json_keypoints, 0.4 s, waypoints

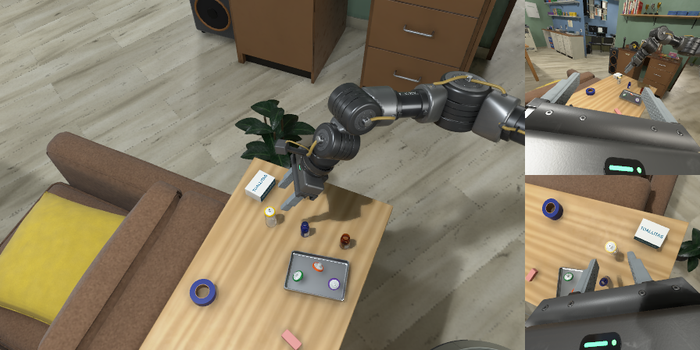R 723 -123 122, 45 28 -85, 50 -87 -3, 52. L 515 330 290, 61 -79 -7, -79 -60 -13, 110. Camera 460 371 1033, 30 -47 -83, -90 -44 -8
{"right": {"points": [668.7, -157.6, 223.3, 704.6, -92.4, 122.5, 740.5, -154.6, 120.7]}, "left": {"points": [440.9, 424.4, 298.2, 463.4, 290.9, 281.1, 565.7, 369.3, 298.3]}}

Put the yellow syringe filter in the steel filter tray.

{"right": {"points": [699.0, -128.0, 174.3, 732.8, -69.4, 68.9, 766.6, -132.7, 68.9]}, "left": {"points": [440.2, 423.5, 299.0, 462.6, 290.0, 281.9, 565.0, 368.2, 299.3]}}
